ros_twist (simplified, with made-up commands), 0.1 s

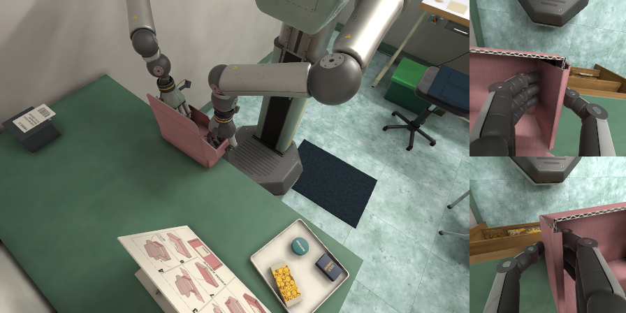R 450 -182 801, -2 24 -97, -2 97 24, 5, tips 0 -13 145, 23 10 147, 0 10 147, -23 11 146. L 443 28 818, 1 0 -100, -6 100 0, 28, tips 0 25 145, 23 -20 147, 0 -21 146, -23 -22 147. Base. Camera 867 365 1577, -46 -30 -84, -63 78 7

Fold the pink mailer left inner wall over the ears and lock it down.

right_twist: {linear: {x: 0.000, y: 0.000, z: 0.000}, angular: {x: 0.00, y: 0.00, z: 0.00}}
right_gripper: {position: 0.000}
right_thumb: {thumb_x: 0.000, thumb_y: 0.000, thumb_z: 0.000}
right_index: {index_x: 0.000, index_y: 0.000, index_z: 0.000}
right_middle: {middle_x: 0.000, middle_y: 0.000, middle_z: 0.000}
right_ring: {ring_x: 0.000, ring_y: 0.000, ring_z: 0.000}
left_twist: {linear: {x: -0.001, y: 0.019, z: -0.003}, angular: {x: -0.28, y: 0.01, z: 0.00}}
left_gripper: {position: 0.022}
left_thumb: {thumb_x: 0.000, thumb_y: -0.045, thumb_z: -0.014}
left_index: {index_x: 0.000, index_y: 0.012, index_z: -0.003}
left_middle: {middle_x: 0.000, middle_y: 0.012, middle_z: -0.004}
left_ring: {ring_x: 0.000, ring_y: 0.023, ring_z: -0.007}
cmd_vel: {linear: {x: 0.000, y: 0.000}, angular: {z: 0.00}}
